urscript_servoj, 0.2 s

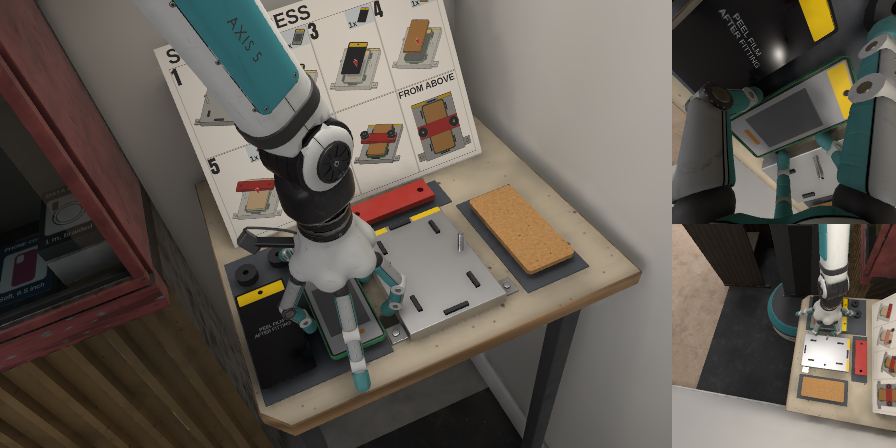R joints -24 53 109 0 18 19, 488 192 23, 0 -1 -100, 99 11 0, 87, tips 0 -52 147, 112 -36 130, 30 41 147, -30 40 147, -112 -36 130. Torso joints 858. Camera 423 -204 575, 13 69 -71, 92 -35 -17
servoj([-0.4218, 0.9217, 1.9019, -0.0087, 0.3210, 0.3239])
rq_move(115)
set_thumb([0.000, -0.052, 0.147])
set_index([0.112, -0.036, 0.130])
set_middle([0.030, 0.041, 0.147])
set_ring([-0.030, 0.040, 0.147])
set_little([-0.112, -0.036, 0.130])
set_torso([0.858])

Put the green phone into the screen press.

servoj([-0.4225, 0.9295, 1.8975, -0.0095, 0.3149, 0.3248])
rq_move(114)
set_index([0.112, -0.036, 0.129])
set_middle([0.031, 0.042, 0.147])
set_ring([-0.031, 0.042, 0.147])
set_little([-0.112, -0.036, 0.129])
